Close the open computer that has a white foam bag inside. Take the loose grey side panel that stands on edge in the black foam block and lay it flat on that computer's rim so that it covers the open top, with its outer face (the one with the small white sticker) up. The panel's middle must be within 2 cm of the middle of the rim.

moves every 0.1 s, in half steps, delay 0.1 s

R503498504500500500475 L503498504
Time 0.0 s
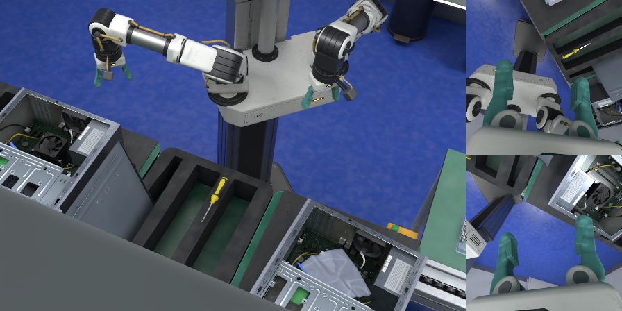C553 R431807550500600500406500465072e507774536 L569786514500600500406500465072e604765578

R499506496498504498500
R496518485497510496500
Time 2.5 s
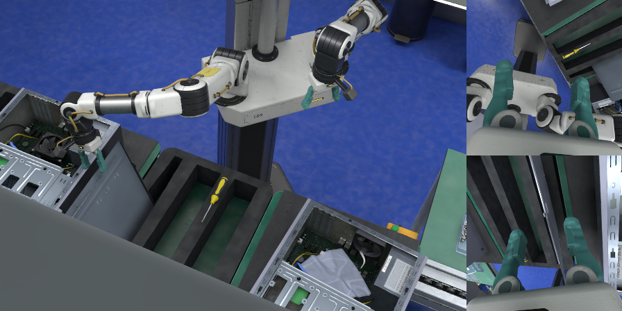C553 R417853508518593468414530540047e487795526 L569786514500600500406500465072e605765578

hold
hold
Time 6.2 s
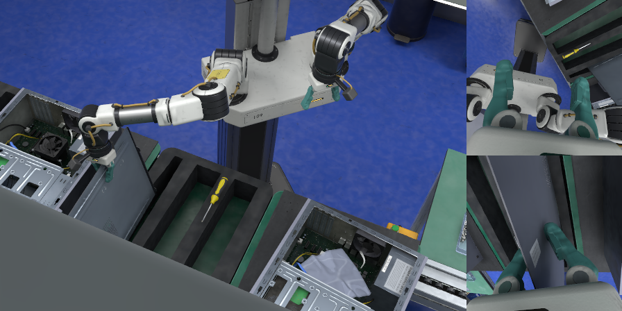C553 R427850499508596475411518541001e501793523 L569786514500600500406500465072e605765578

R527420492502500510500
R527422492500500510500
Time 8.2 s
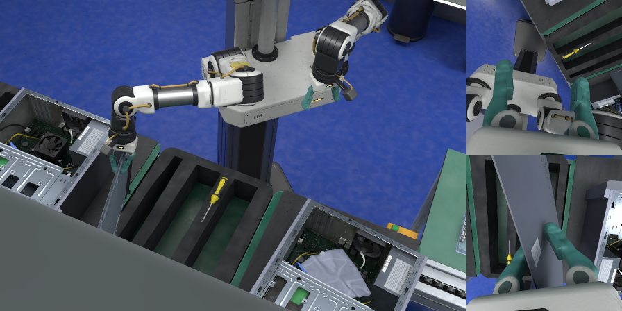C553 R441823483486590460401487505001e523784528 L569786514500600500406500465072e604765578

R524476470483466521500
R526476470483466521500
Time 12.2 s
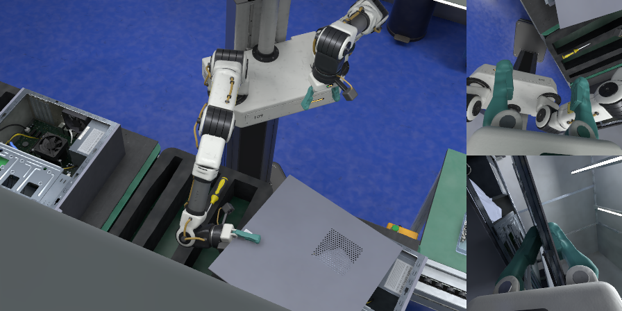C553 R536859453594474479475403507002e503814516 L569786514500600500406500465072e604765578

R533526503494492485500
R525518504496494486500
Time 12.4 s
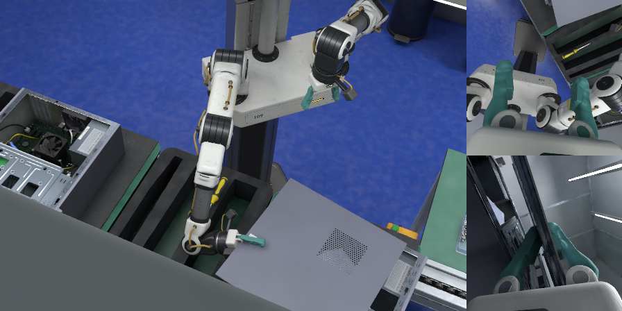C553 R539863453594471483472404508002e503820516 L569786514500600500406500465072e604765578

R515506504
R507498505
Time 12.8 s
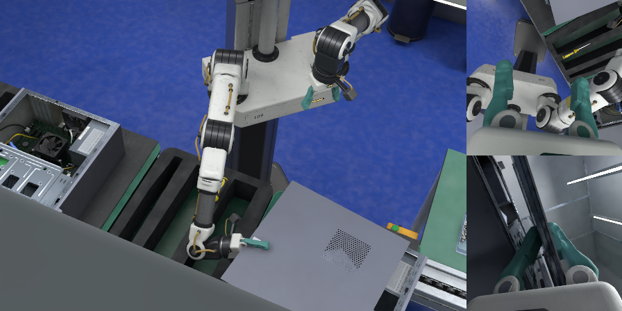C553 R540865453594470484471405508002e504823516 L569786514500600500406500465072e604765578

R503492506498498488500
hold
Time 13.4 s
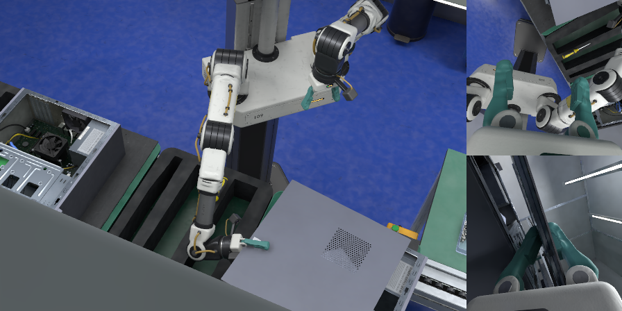C553 R540865453593468484468405507002e504824516 L569786514500600500406500465072e604765578

hold
hold
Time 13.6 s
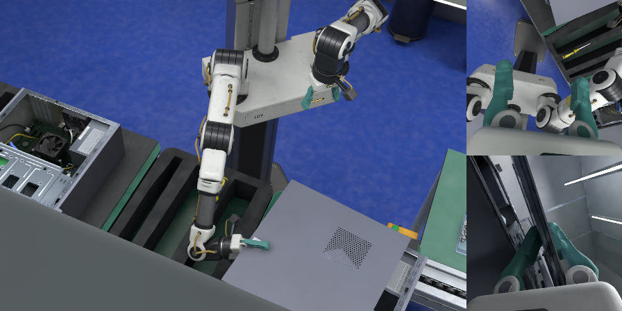C553 R540865453593468484468405507002e503824516 L569786514500600500406500465072e604765578

R501492506498500490500
hold
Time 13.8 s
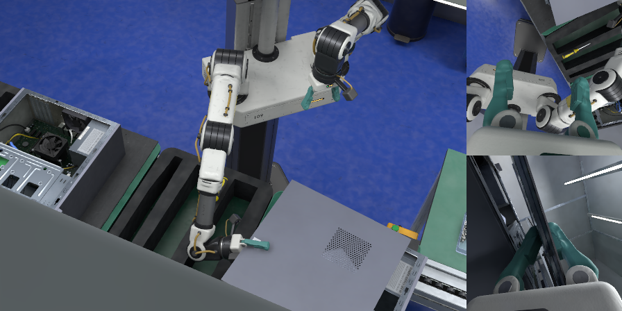C553 R540865453593467484468406507002e503824516 L569786514500600500406500465072e604765578

R503498508497498494500
R505506509498496500500
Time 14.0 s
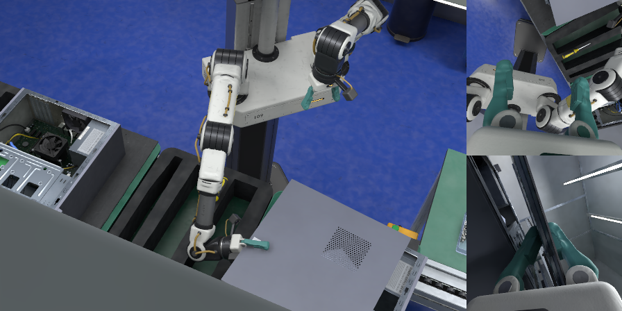C553 R540865453593468485469405507002e503825516 L569786514500600500406500465072e604765578

R506512511498494502500
R506512511498496500500
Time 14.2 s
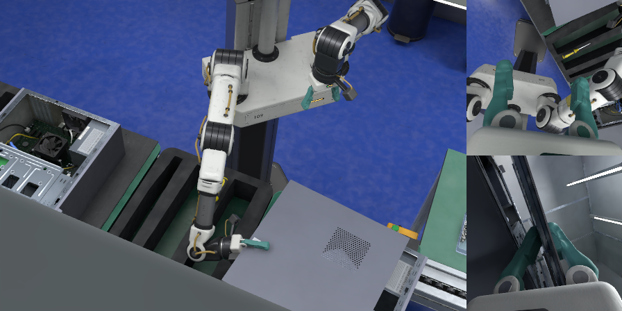C553 R541867454595471487472404505002e504825516 L569786514500600500406500465072e604765578

R504510510498498500500
R504506510500498500500
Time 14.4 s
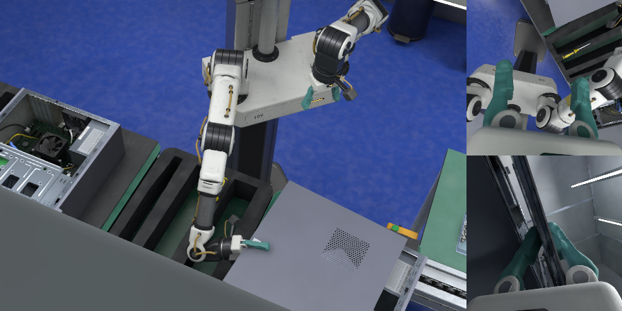C553 R541869454596474487475403505002e504826516 L569786514500600500406500465072e604765578

R503504508500498500500
R503502506500500498500
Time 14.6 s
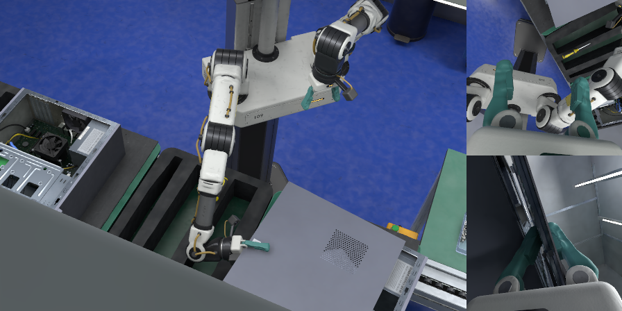C553 R541870454596476488476403505002e504825516 L569786514500600500406500465072e604765578

R503502506501502504500
R503500504504502510500
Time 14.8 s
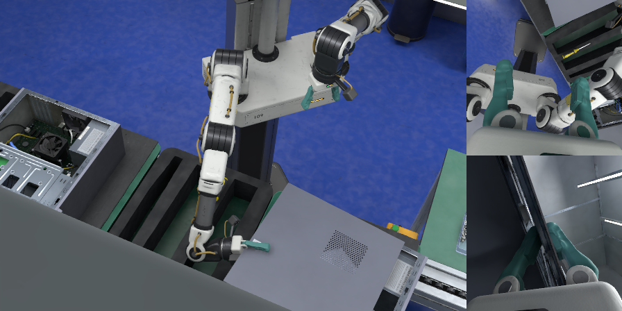C553 R541870454597478487479402505002e505825516 L569786514500600500406500465072e604765578

R503498504502504514500
R501500504500502516500
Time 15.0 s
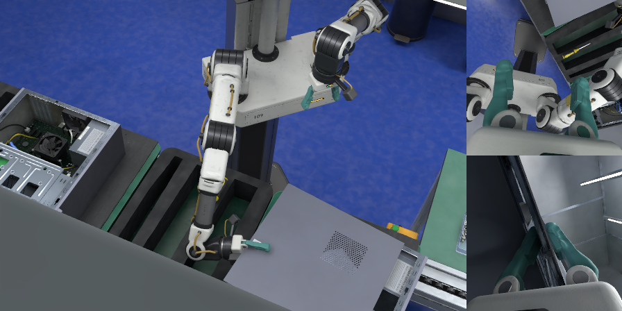C553 R541871454597482486482402503002e505823515 L569786514500600500406500465072e604765578

R501500504500502512500
hold
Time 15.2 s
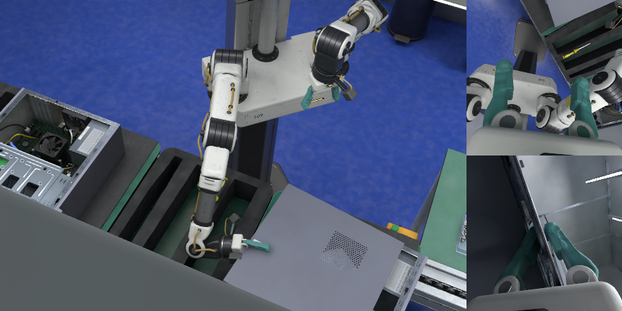C553 R541871454598486485486401504001e506821515 L569786514500600500406500465072e604765578

hold
hold
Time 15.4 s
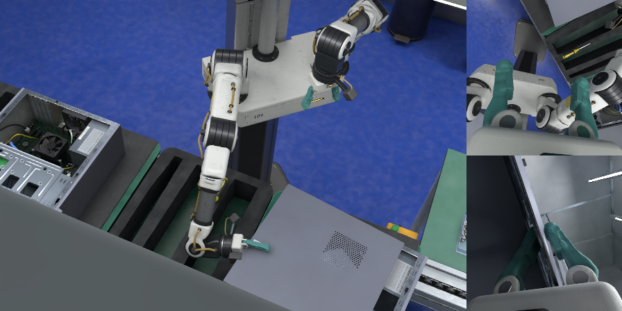C553 R541871454598486485487401503001e506821515 L569786514500600500406500465072e604765578

R501494504499500492500
hold
hold
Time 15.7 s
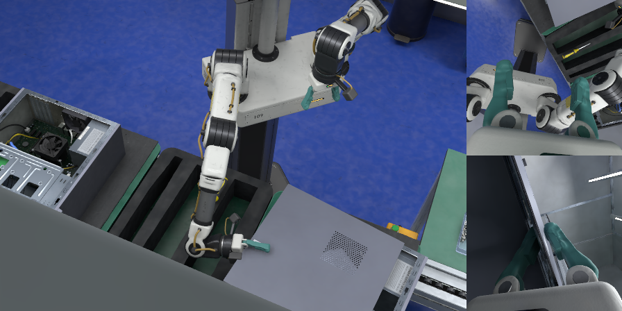C553 R541871454598484485484401504001e505822515 L569786514500600500406500465072e604765578

hold
R503496504501500506540
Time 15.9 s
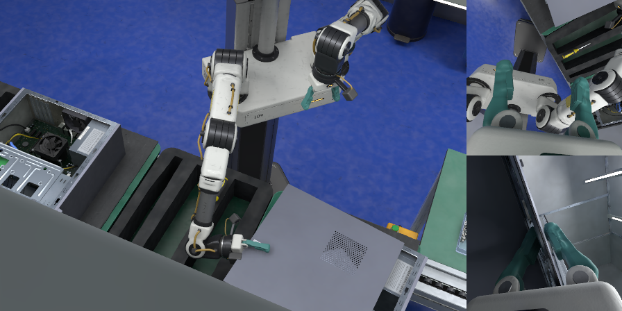C553 R541871454597484485484401504001e505822515 L569786514500600500406500465072e604765578

R503500504503498520540
R503500504501498520540
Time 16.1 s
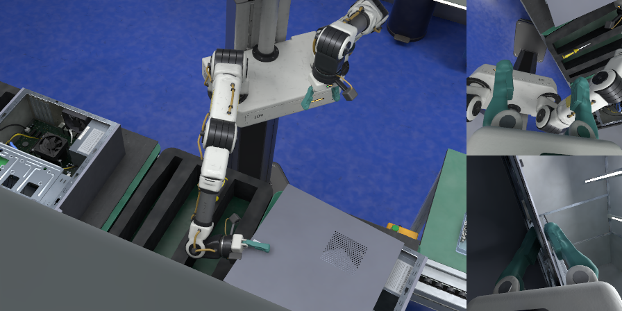C553 R541871454598486484486401503001e506820515 L569786514500600500406500465072e604765578

R501500504500498516540
R503500504502500510531
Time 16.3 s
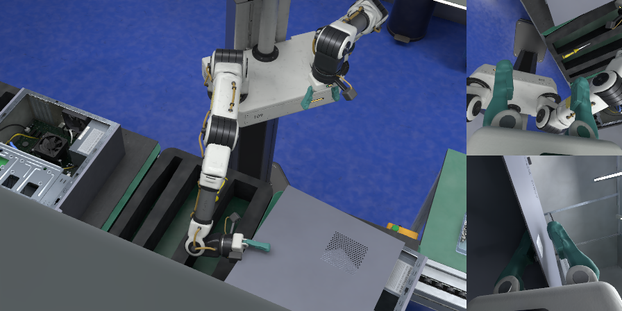C553 R541871454599493485493400503032e507818515 L569786514500600500406500465072e604765578

R501500504501500508500
R497500507
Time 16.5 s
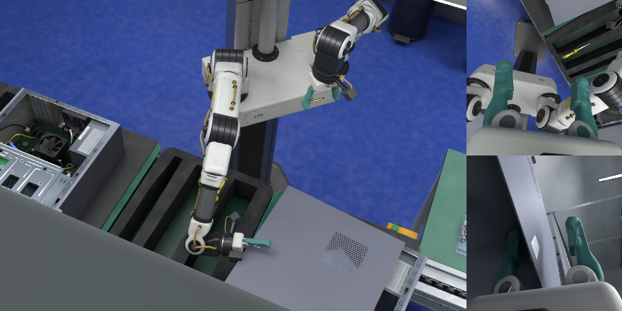C553 R541872454599496485497400502051e507817515 L569786514500600500406500465072e604765578

R490500512500502502500
R477498522500506502500
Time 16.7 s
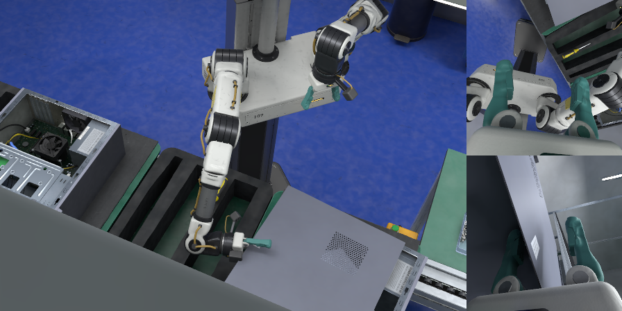C553 R540872455599497485497400502051e507816515 L569786514500600500406500465072e604765578

R466498530500508502500
R454498540500510500500
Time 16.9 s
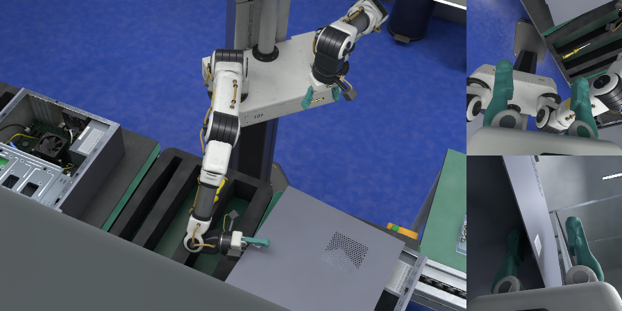C553 R537872457598498482498400502051e506813516 L569786514500600500406500465072e604765578

R446500545502510500500
R446500545502510500500
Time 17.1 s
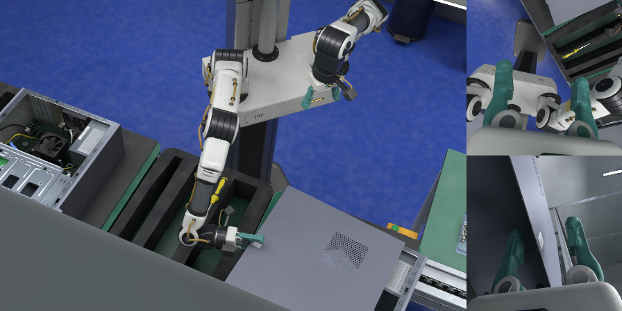C553 R532872461598498478498400501051e505811516 L569786514500600500406500465072e604765578

R453500538500510502500
R473500524
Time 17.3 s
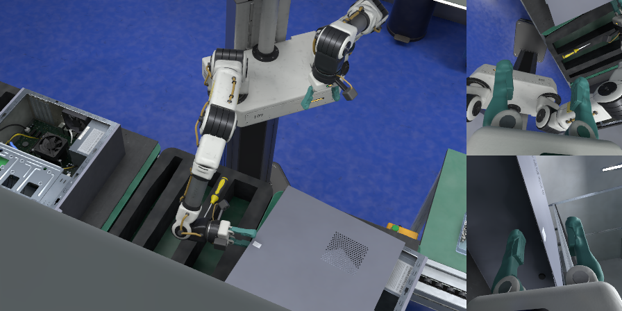C553 R529872464597498475498400501051e503809517 L569786514500600500406500465072e604765578

hold
hold
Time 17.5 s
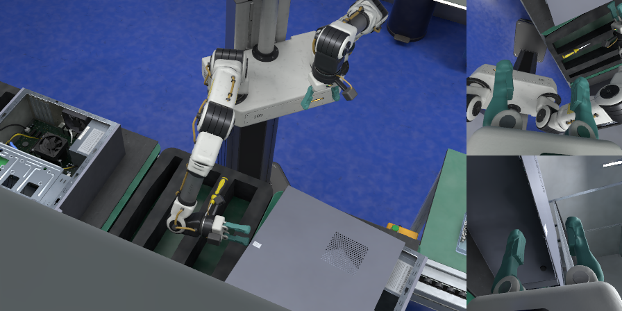C553 R526872466596499473499400501051e503808517 L569786514500600500406500465072e604765578

hold
hold
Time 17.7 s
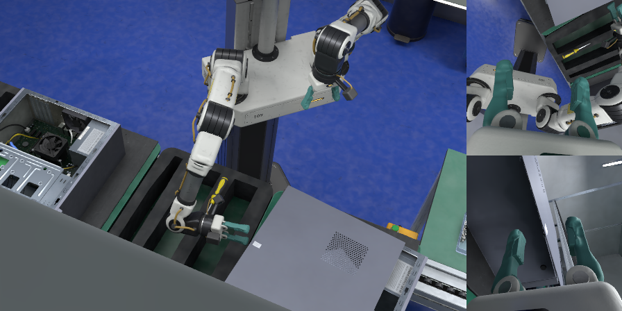C553 R526873466596499474499400501051e503808517 L569786514500600500406500465072e604765578

R505498509510508496514
R508498515519514493500
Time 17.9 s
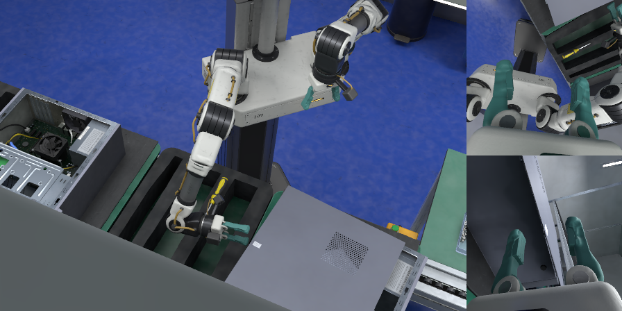C553 R526873466596499474499400501051e503808517 L569786514500600500406500465072e604765578

R513496520527520490500
R514496522527520490500
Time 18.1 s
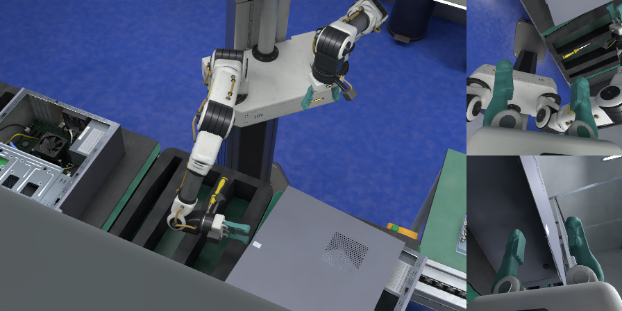C553 R527873467595498468496400494051e503805518 L569786514500600500406500465072e604765578

R516498522529522489500
R513498520529522489500
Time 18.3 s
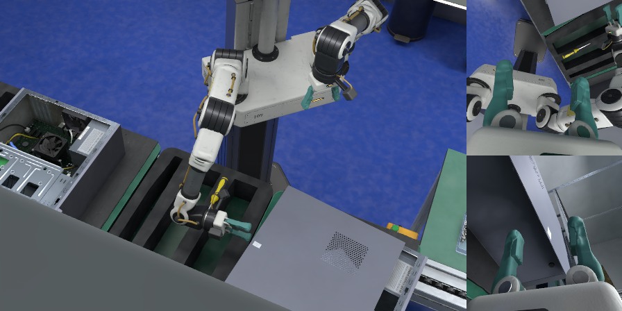C553 R528872469592498461492401485065e504803518 L569786514500600500406500465072e604765578

R513498518527520490500
R511498519530518487500
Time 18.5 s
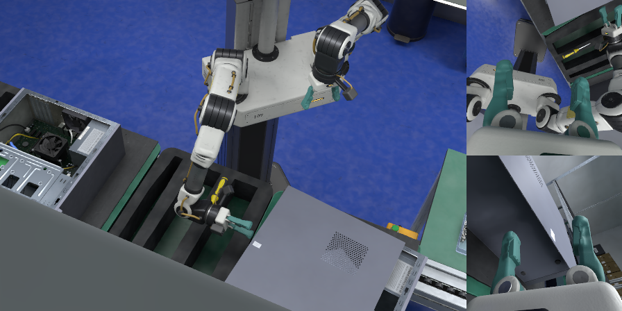C553 R530873471589499454487404476065e504800519 L569786514500600500406500465072e604765578

R508498513554512471500
R505498507582506453500
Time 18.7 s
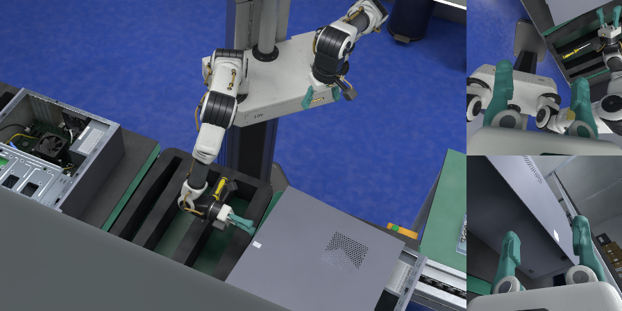C553 R530873472586500449481407468065e504798520 L569786514500600500406500465072e604765578

R503498504600500440500
R500498502606500437500
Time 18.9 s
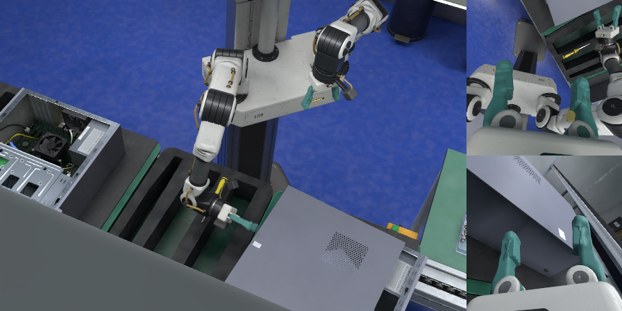C553 R531873473585499448461432437065e502798520 L569786514500600500406500465072e604765578

R500498502604500439500
R502496502598500442500
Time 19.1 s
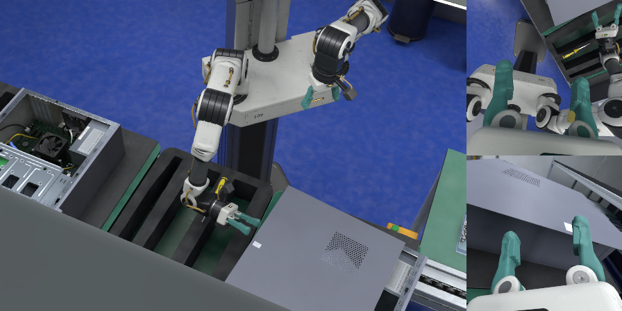C553 R531873472585500448453457423065e500798521 L569786514500600500406500465072e604765578

R514496496567500459500
R525496490531498481500
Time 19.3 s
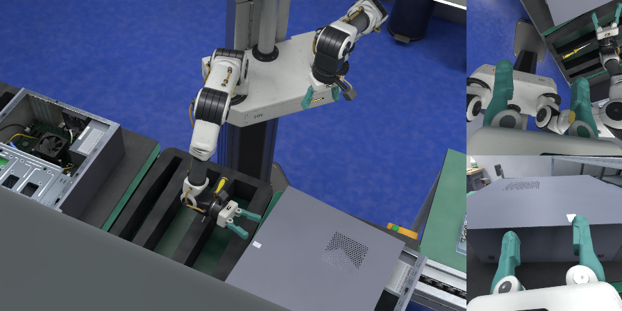C553 R531872472585500447447497415065e499797521 L569786514500600500406500465072e604765578

R536498482
R543498479
